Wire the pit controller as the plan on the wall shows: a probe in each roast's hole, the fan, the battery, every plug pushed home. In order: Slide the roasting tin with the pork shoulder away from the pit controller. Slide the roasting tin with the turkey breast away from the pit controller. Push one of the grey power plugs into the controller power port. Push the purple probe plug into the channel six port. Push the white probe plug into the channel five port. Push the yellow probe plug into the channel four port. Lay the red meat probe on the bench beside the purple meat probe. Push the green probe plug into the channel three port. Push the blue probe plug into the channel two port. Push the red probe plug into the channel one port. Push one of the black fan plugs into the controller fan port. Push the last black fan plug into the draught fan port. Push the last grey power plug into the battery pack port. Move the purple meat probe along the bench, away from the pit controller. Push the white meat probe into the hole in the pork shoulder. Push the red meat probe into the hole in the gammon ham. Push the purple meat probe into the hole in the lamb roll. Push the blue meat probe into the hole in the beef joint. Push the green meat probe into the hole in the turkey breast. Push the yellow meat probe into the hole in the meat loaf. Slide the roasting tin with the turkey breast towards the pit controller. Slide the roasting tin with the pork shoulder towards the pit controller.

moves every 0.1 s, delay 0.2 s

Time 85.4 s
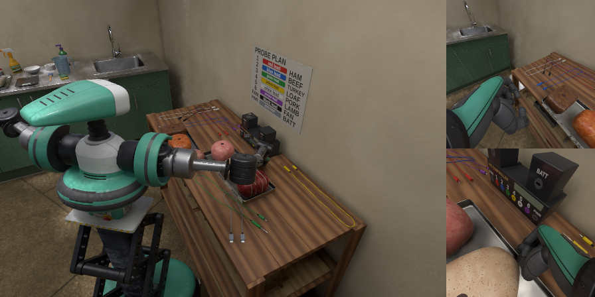C535 R538723530459591507555519582000t521544580i517548624m506544575r490541566l478539560e516648430 L362667584559581506515496401011t517472606i518435608m506457574r490460566l478461560e273639500

Ri503485493
R497499497
R501498499
R507494502
R511482503i503486493
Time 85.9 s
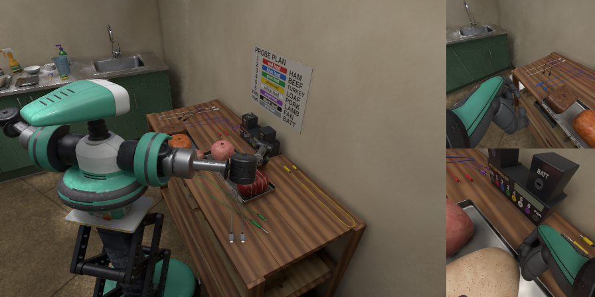C535 R538723530458591506555519582000t521544580i517547624m506544575r490541566l478539560e516648431 L362667584559581506515496401011t517472606i518435608m506457574r490460566l478461560e273639500

R513469504i502491496
R516464502500503498500i501496498
R521468499499507496500i499504502
R522479496499511494500i499503501
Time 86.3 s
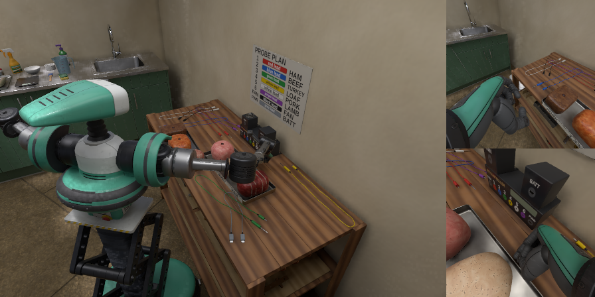C535 R542714531458591506555519581000t521543580i519538621m506544575r490541566l478539560e517647432 L362667584559580506515497401011t517472606i518435608m506457574r490460566l478461560e273639500

R522490494499515492500i499503501
R521497494500516490500
R521498494500517489500i500502501
R521498494499517489500
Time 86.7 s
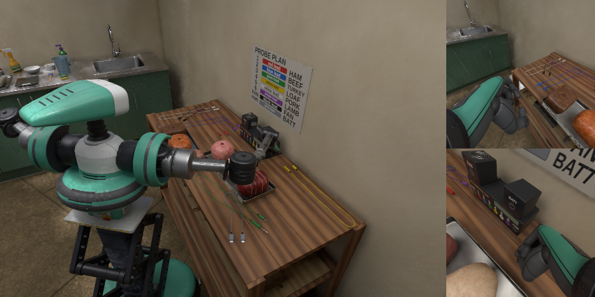C535 R552707530469594511569515571000t521543581i518543623m506544575r490541566l478539560e516646429 L362667584559580506515496401011t517472606i518435608m506457574r490460566l478461560e273639500

R520498495499517490500
R520499495499517490500i499502501
R521499495499517489500i499502501
R521498495499517489500
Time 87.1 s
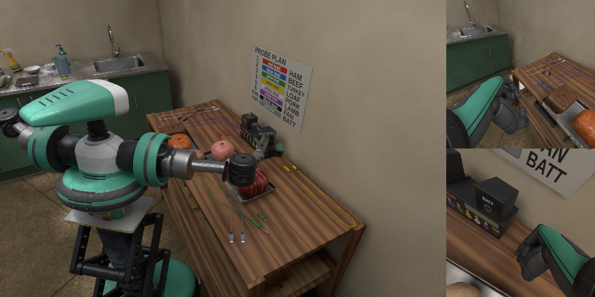C535 R561707528486598516585504552000t521544581i518545624m506544575r490541566l478539560e516646428 L362667584559580506515497401011t517472606i518435608m506457574r490460566l478461560e273639500

R520498495499517489500i500502501
R520499495499518490500
R521500495499518490500
R521499495499517489500
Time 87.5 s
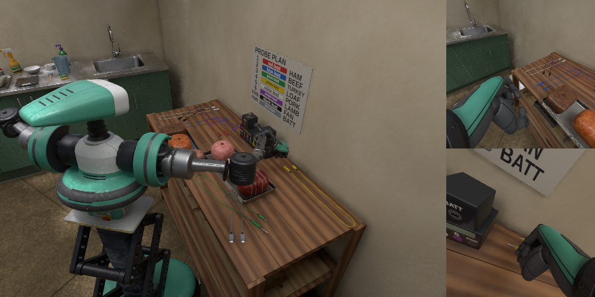C535 R570706525505599516595491530000t521544580i517548625m506544575r490541566l478539560e516647430 L362667584559581506515497401011t517472606i518435608m506457574r490460566l478461560e273639500

R521499495499517489500
R521499496499517489500
R521501496499517490500
R521509495499513492500
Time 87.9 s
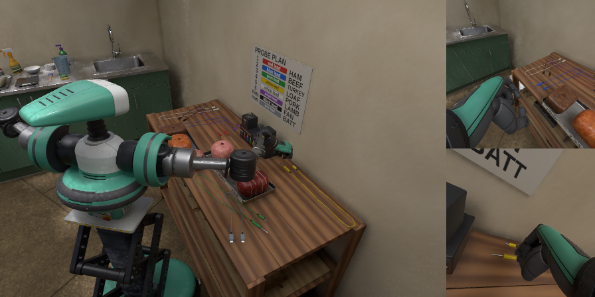C535 R579706523522597512597477506000t521544580i518547624m506544575r490541566l478539560e517647437 L362667584559581506515497401011t517472606i518435608m506457574r490460566l478461560e273639500

R520519495499509495500
R514523496500504497500e500503516
R505522499
R500513500
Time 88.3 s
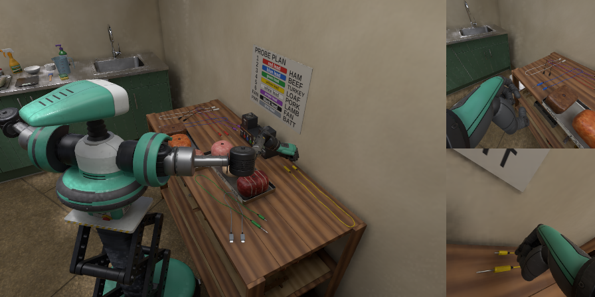C535 R588711521533594506594468491000t521544580i518547624m506544575r490540566l478539560e517649445 L362667584559581506515497401011t517472606i518435608m506457574r490460566l478461560e273639500

hold
hold
hold
R501507499
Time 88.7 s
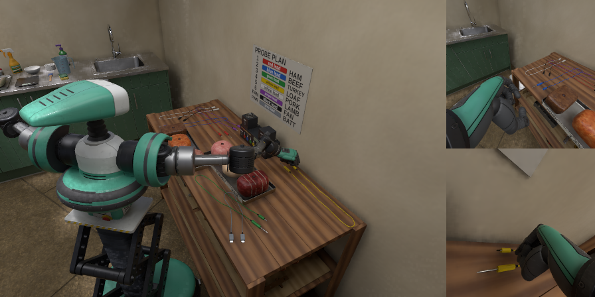C535 R589715521534594506594467490000t521544580i518547624m506544575r490541566l478539560e517649446 L362667584559580506515497401011t517472606i518435608m506457574r490460566l478461560e273639500

R502514499
R501518499
R500516499
R494510496
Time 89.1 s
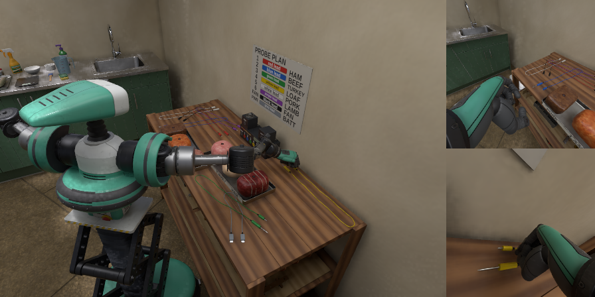C535 R589720521534594506594467490000t521544580i518547624m506544575r490541566l478539560e516651448 L362667584559581506515497401011t517472606i518435608m506457574r490460566l478461560e273639500

R487504494
R483500491
R483499491
R483500491
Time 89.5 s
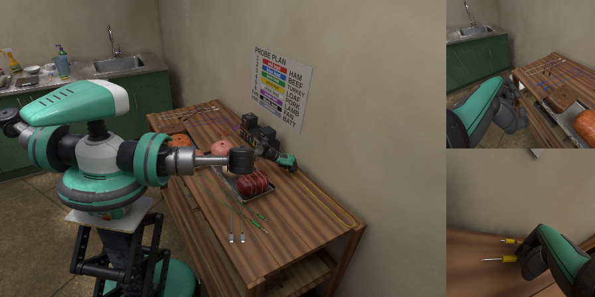C535 R585723519534594506594467490000t521544580i518547624m506544575r490540566l478539560e517651445 L362667584559580506515496401011t517472606i518435608m506457574r490460566l478461560e273639500

R483500491
R484500491
R486498493
R495490497500500498500
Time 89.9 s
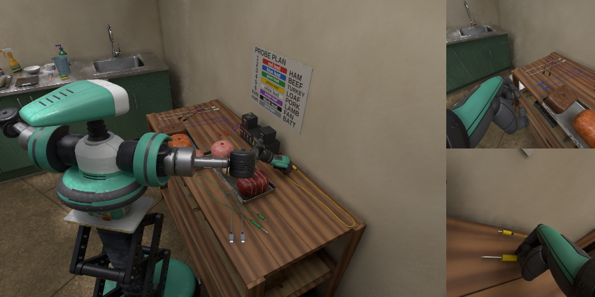C535 R578723515534594507594467491000t521544580i518547624m506544575r490541566l478539560e517650439 L362667584559580506515496401011t517472606i518435608m506457574r490460566l478461560e273639500

R505482503502500496500
R518484509503500494500
R527493514503500493500
R532498517503499492500
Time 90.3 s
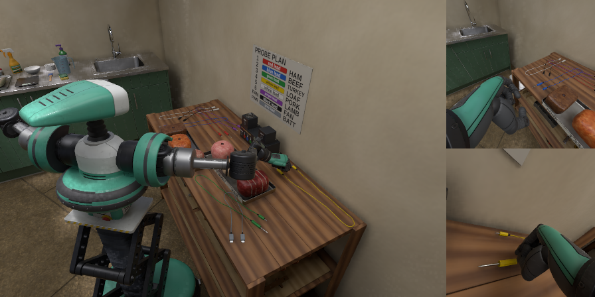C535 R580717516539592509592462490000t521544580i518547624m506544575r490540566l478539560e517649438 L362667584559580506515497401011t517472606i518435608m506457574r490460566l478461560e273639500

R533500517503499492500
R532501515503499493500
R528502514503500494500
R519506510502500496500
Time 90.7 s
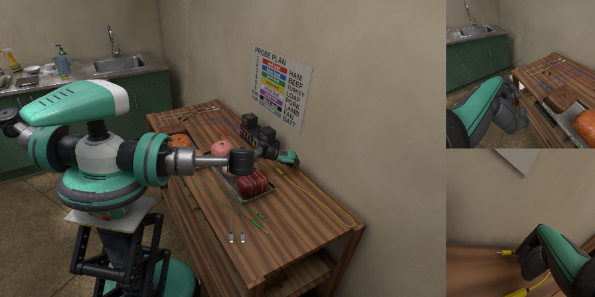C535 R593717523547587512588454489000t521544580i518547624m506544575r490540566l478539560e516652448 L362667584559581506515497401011t517472606i518435608m506457574r490460566l478461560e273639500

R510510506e496504517
R505513502
R501512500
R493509496
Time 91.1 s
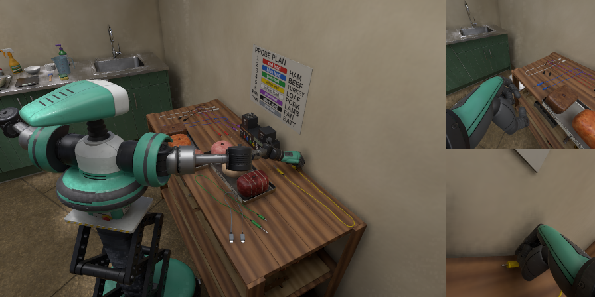C535 R599721526550585514586451488000t521544580i518547624m506544575r490540566l478539560e515654455 L362667584559581506515497401011t517472606i518435608m506457574r490460566l478461560e273639500

R485503492
R480500490
R480499489
R480500490
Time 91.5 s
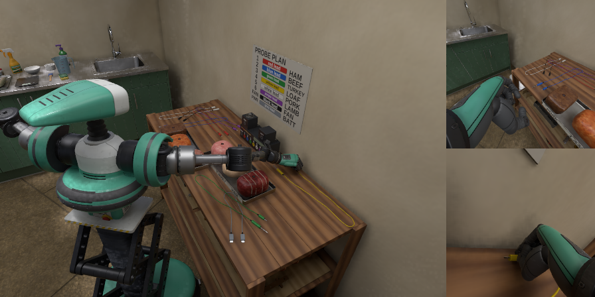C535 R594723523551585514586451488000t521544580i518547624m506544575r490540566l478539560e516654451 L362667584559581506515496401011t517472606i518435608m506457574r490460566l478461560e273639500

R483498491
R490491495
R497480498
R496469498
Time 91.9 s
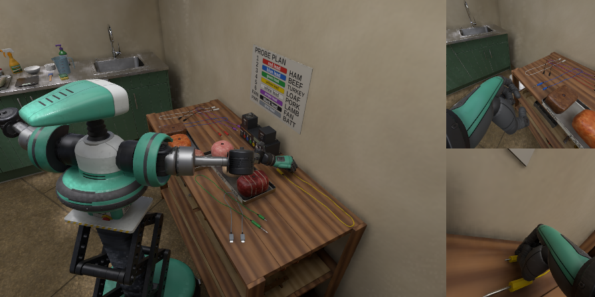C535 R587722520551585514586451488000t521544580i518547624m506544575r490540566l478539560e517652445 L362667584559580506515496401011t517472606i518435608m506457574r490460566l478461560e273639500

R493463496
R491467496
R492477496
R495489497
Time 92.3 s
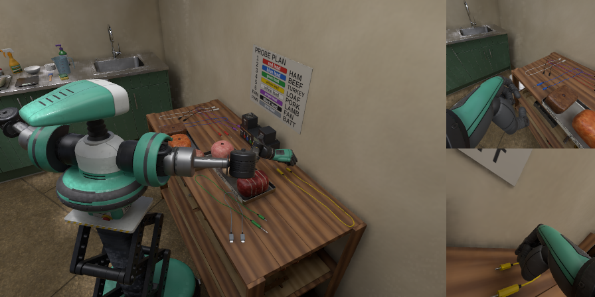C535 R585708519551585514586451488000t521544580i518547624m506544575r490540566l478539560e517649438 L362667584559580506515497401011t517472606i518435608m506457574r490460566l478461560e273639500

R499496499
hold
hold
hold
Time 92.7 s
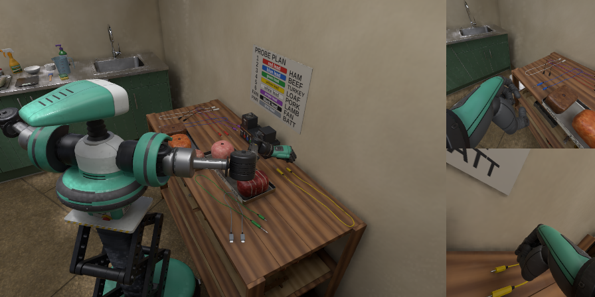C535 R584706518550585514586451488000t521544580i518547624m506544575r490540566l478539560e517648436 L362667584559581506515496401011t517472606i518435608m506457574r490460566l478461560e273639500

Rt500501507i499509503
Rt498493527i497528504
Rt496469542i497542503
Rt495446534i499548498l501500500
Rt496452516i500535495
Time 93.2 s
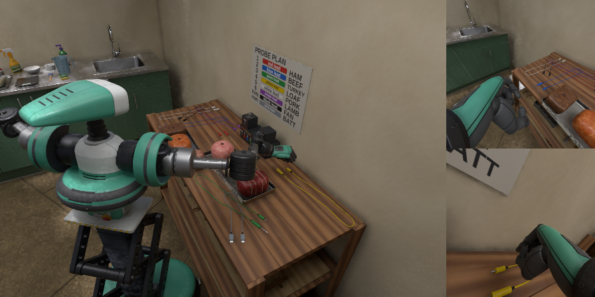C535 R584706518550585514586451488005t519537608i515570629m506544575r490540566l478539560e517648436 L362667584559580506515497401011t517472606i518435608m506457574r490460566l478461560e273639500

hold
Rt499490498
Rt500496499
Ri500501500
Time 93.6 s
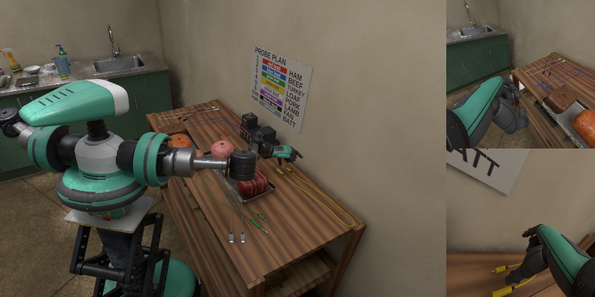C535 R584706518550585514586451488071t515488623i515605624m506544575r490540566l478538560e517648436 L362667584559580506515497401011t517472606i518435608m506457574r490460566l478461560e273639500

hold
Rt500501500i500497501
R492497503501498501500t500506502i500488502 L507502496500502500500
R480493507501494503500t500511501i500488501 L519506491501504501500
R467488511501490506500t500514501i500491500 L533511484502507503500
R457484515502487508500t500511498i500496498 L544514478502510503500
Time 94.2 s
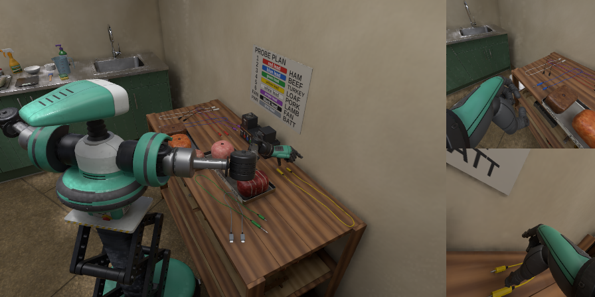C535 R582705519549586515587452489064t515491624i515596627m506544575r490540566l478538560e517648434 L364667583559581505514497401011t517472606i518435608m506457574r490460566l478461560e274639501

R451483518502485509500t500509493i500493490 L549516476502511503500
R449483519502484509500t500510486i500489484 L551517476502511503500e521496525
R449482519502484509500t501510485i501489484 L551517475502511504500e524494526
R449482519502484510500t501510489i501491491 L551517475502512504500
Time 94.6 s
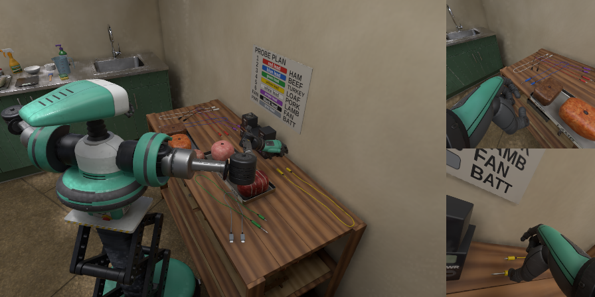C535 R564699525536590525592461505042t515507621i515585621m506544575r490540566l478538560e516646427 L381673574556583500500500400011t517472606i518435608m506457574r490460566l478461560e280638510

R449482519502484510500t501512494i501490497 L551516475502512503500
R449483520502484510500i501493499 L551517475502511503500
R449482520502484509500t501509499i501494499e500502501 L551516476503511503500e537499525
R450482520502484509500t500502500i500499499e501502504 L551517476503511503500
